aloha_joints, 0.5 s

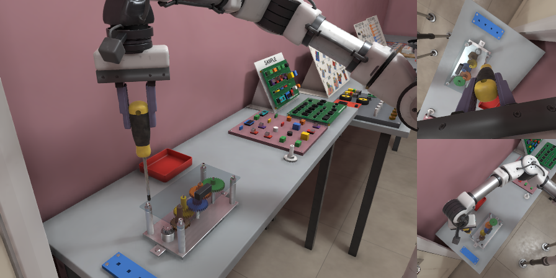R joints -20 115 -86 80 -65 98 129, 492 496 1061, -2 -1 -100, 45 89 -1, 31. Torso joints 590. Base. Camera 12 692 1275, 73 -52 -44, -58 -82 1
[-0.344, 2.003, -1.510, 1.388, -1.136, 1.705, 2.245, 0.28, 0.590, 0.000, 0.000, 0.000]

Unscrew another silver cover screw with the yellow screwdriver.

[-0.332, 2.051, -1.569, 1.410, -1.090, 1.640, 2.770, 0.20, 0.591, 0.000, 0.000, 0.000]
